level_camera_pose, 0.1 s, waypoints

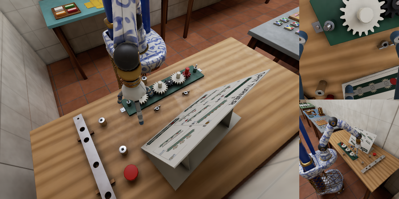R -76 506 322, 0 100 0, 96 0 -27, 142, tips 0 -82 147, 70 40 147, -71 41 146. Base. Camera 1423, -4 82 57, 100 5 0
R481626331500600500596500473142t500500500i500500500m500500500 B500500500

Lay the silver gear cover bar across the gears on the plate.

R481626331500600500597500474142 B500485500
